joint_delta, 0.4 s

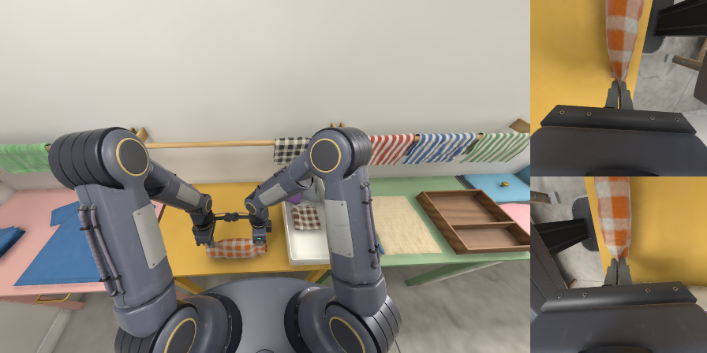R joints -28 52 4 111 -21 40 -38, 320 3 102, -21 0 -98, 98 -1 -21, 3. L joints -17 39 -21 123 -13 33 -77, 321 195 102, -22 0 -98, -98 1 22, 3. Torso joints 592. Base. Head -3 49. Camera 51 -3 803, 66 -3 -75, -5 -100 0

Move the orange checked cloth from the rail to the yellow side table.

R544543511431510547454501 L526554515421523553475501 E499500
